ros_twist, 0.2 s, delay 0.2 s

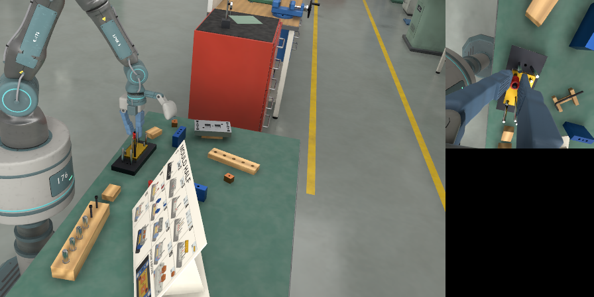R 360 198 84, 3 0 -100, 100 -4 3, 15. Base. Camera 906 -1093 924, -14 83 -53, 97 23 11

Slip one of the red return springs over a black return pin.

twist: {linear: {x: 0.000, y: -0.004, z: -0.025}, angular: {x: 0.00, y: 0.00, z: 0.00}}
gripper: {position: 0.000}
cmd_vel: {linear: {x: 0.000, y: 0.000}, angular: {z: 0.00}}
